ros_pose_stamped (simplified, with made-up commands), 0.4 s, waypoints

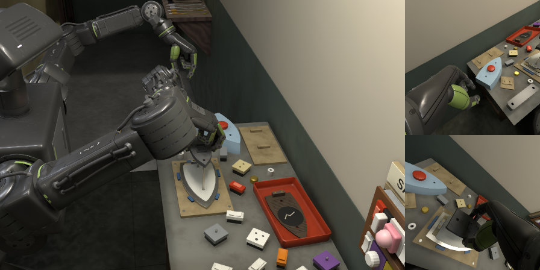R 438 74 128, 0 -1 -100, 100 -2 0, 51, tips 15 12 125, 23 79 125, 6 78 125, -10 42 56, -22 42 50. L 437 427 164, -7 -33 -94, -98 20 0, 7, tips 16 -31 124, 15 -63 125, 7 -43 74, -10 -40 66, -22 -39 59. Base. Camera 271 -856 782, 15 82 -55, 99 -16 3
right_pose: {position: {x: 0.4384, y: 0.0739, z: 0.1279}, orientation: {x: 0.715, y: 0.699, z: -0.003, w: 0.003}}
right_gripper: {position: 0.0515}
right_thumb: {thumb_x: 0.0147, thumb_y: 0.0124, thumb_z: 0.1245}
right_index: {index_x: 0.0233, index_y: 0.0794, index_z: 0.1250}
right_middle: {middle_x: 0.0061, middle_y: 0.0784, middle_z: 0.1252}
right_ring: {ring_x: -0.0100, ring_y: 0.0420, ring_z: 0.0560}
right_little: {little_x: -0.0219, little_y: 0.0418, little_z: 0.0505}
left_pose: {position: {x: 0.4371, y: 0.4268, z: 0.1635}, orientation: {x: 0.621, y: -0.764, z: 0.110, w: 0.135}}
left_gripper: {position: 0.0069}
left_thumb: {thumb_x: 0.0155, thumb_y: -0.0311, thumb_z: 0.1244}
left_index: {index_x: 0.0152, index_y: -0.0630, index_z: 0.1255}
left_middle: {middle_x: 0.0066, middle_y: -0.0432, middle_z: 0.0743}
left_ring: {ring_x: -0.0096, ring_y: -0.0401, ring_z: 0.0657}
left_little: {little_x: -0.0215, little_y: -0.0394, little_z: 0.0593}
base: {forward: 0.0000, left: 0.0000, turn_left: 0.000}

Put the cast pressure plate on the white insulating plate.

right_pose: {position: {x: 0.4387, y: 0.0735, z: 0.1181}, orientation: {x: 0.715, y: 0.699, z: -0.003, w: 0.003}}
right_gripper: {position: 0.0369}
right_thumb: {thumb_x: 0.0182, thumb_y: 0.0501, thumb_z: 0.1143}
right_index: {index_x: 0.0216, index_y: 0.0599, index_z: 0.1212}
right_middle: {middle_x: 0.0057, middle_y: 0.0593, middle_z: 0.1197}
right_ring: {ring_x: -0.0104, ring_y: 0.0415, ring_z: 0.0567}
right_little: {little_x: -0.0212, little_y: 0.0410, little_z: 0.0510}
left_pose: {position: {x: 0.4371, y: 0.4267, z: 0.1635}, orientation: {x: 0.621, y: -0.764, z: 0.110, w: 0.135}}
left_gripper: {position: 0.0071}
left_thumb: {thumb_x: 0.0156, thumb_y: -0.0309, thumb_z: 0.1245}
left_index: {index_x: 0.0151, index_y: -0.0623, index_z: 0.1254}
left_middle: {middle_x: 0.0066, middle_y: -0.0432, middle_z: 0.0744}
left_ring: {ring_x: -0.0096, ring_y: -0.0400, ring_z: 0.0654}
left_little: {little_x: -0.0214, little_y: -0.0394, little_z: 0.0594}
base: {forward: -0.0001, left: 0.0001, turn_left: 0.000}
